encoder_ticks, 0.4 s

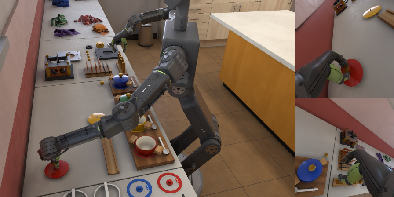R joints 35 91 -38 134 61 -62 51, 384 -332 228, -1 0 -100, 100 0 -1, 42, tips 15 18 124, 23 75 125, 6 76 125, -10 40 66, -22 39 60. L joints 54 55 -61 39 117 -67 -87, 510 489 47, 0 0 -100, -59 81 0, 20, tips 16 -29 124, 24 -65 125, 6 -65 125, -10 -43 56, -22 -42 51. Torso joints 458. Base. Camera 70 1233 936, 6 -83 -56, -99 -10 4
2448,3085,1614,3578,2743,1342,2632,42,15,18,124,23,75,125,6,76,125,-10,40,66,-22,39,60,2659,2678,1358,2496,3383,1283,1058,20,16,-29,124,24,-65,125,6,-65,125,-10,-43,56,-22,-42,51,458,0,0,2048

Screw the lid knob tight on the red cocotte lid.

2447,3089,1614,3581,2743,1344,2634,42,15,18,124,24,76,125,6,76,125,-10,40,66,-21,39,60,2607,2741,1356,2631,3365,1418,1245,31,16,-24,124,24,-69,125,6,-69,125,-10,-42,56,-21,-41,52,458,0,0,2048
